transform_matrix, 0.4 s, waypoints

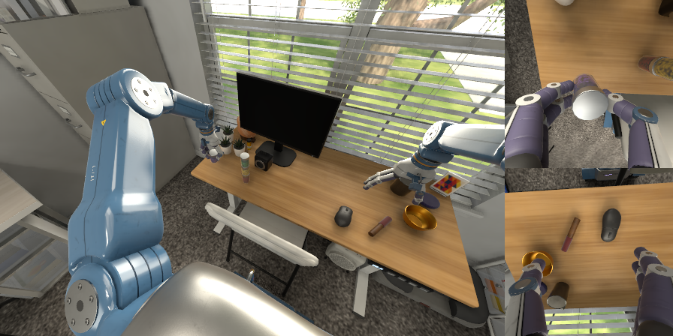R 658 -225 216, 0 0 -100, 0 100 0, 126, tips 0 -75 146, 12 74 147, -12 74 147. L 574 484 136, 1 0 -100, 0 -100 0, 33, tips 0 23 144, 12 -29 146, -12 -25 146. Camera 147 37 714, 58 32 -75, 47 -88 -1
right matrix: -1.000 0.000 -0.005 0.658 0.000 1.000 0.000 -0.225 0.005 0.000 -1.000 0.216; gripper: 0.126; thumb: 0.000 -0.075 0.146; index: 0.012 0.074 0.147; middle: -0.012 0.074 0.147
left matrix: 1.000 0.001 0.005 0.574 0.001 -1.000 -0.003 0.484 0.005 0.003 -1.000 0.136; gripper: 0.033; thumb: 0.000 0.023 0.144; index: 0.012 -0.029 0.146; middle: -0.012 -0.025 0.146

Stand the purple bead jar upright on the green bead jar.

right matrix: -1.000 0.000 -0.002 0.659 0.000 1.000 0.000 -0.225 0.002 0.000 -1.000 0.216
left matrix: 1.000 0.002 0.000 0.578 0.002 -1.000 -0.004 0.470 0.000 0.004 -1.000 0.232; gripper: 0.018; thumb: 0.000 0.013 0.141; index: 0.012 -0.020 0.144; middle: -0.012 -0.019 0.145
